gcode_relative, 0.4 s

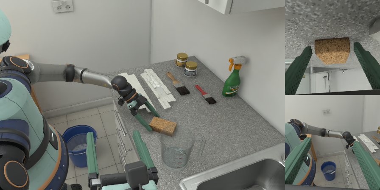R 298 -283 408, 8 99 -9, 97 -10 -21, 80. L 542 80 23, 49 -51 -71, 71 71 -1, 80. Camera 248 -577 751, 27 73 -62, 94 -35 0

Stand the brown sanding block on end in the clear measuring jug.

T2 G91 G1 X0.1 Y-0.2 Z-0.9 A0.0 B0.0 C0.0 S40.0
